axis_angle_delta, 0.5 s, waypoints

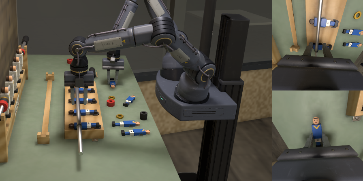R 385 -195 19, 0 0 -100, 100 -7 0, 29. L 579 308 130, -1 0 -100, -100 1 1, 35. Base. Camera 638 1759 779, -18 -91 -38, -98 17 6

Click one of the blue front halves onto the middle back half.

right position: 2.3 4.1 5.6; rotation: 0.00 0.00 -1.00 11.4; gripper: 0.0
left position: 0.0 -0.1 0.0; rotation: -0.10 -0.27 -0.96 0.3
base: 0.0 0.0 0.0
